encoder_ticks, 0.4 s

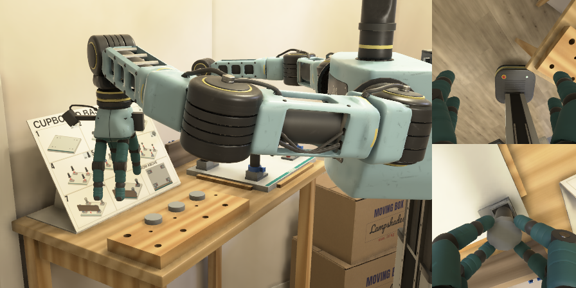R joints 80 82 -83 65 -90 87 129, 422 -617 91, 0 1 -100, 82 57 0, 21, tips 18 -18 130, 19 19 131, -19 20 130, -19 -19 130. L joints 98 31 -85 85 -84 100 -35, 513 122 208, 0 0 -100, 0 -100 0, 112, tips 19 66 131, 19 -66 131, -19 -66 131, -19 66 131. Torso joints 733. Base. Camera 287 961 512, 6 -96 -27, -100 -6 0
2953,2978,1109,2791,1025,3034,3515,21,18,-18,130,19,19,131,-19,20,130,-19,-19,130,3159,2401,1085,3020,1090,3183,1652,112,19,66,131,19,-66,131,-19,-66,131,-19,66,131,733,0,0,2048

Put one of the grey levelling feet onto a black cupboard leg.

2945,2980,1119,2793,1024,3035,3745,6,18,-8,127,21,1,123,-17,3,124,-17,-2,124,3159,2401,1085,3020,1090,3183,1652,112,19,66,131,19,-66,131,-19,-66,131,-19,66,131,733,0,0,2048
